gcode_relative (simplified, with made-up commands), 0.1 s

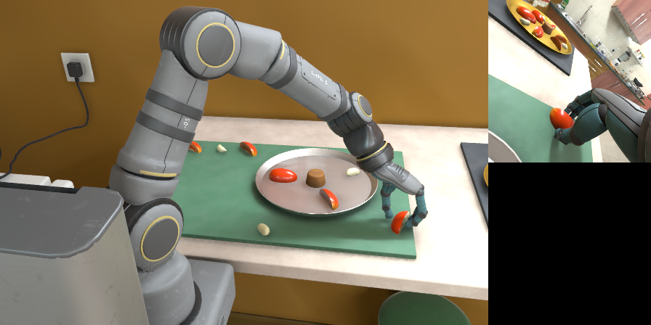R 325 -379 912, 0 0 -100, -33 -94 0, 26, tips 13 19 105, 18 58 106, 4 57 106. Base. Camera -423 -284 1461, 83 22 -51, 22 -97 -5

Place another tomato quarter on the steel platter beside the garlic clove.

G91 G1 X0.0 Y0.0 Z0.0 A0.0 B0.0 C0.0 S15.7
M100 (thumb) 0.0 1.0 0.0
M100 (index) 0.0 -1.7 0.0
M100 (middle) 0.0 -1.8 0.0
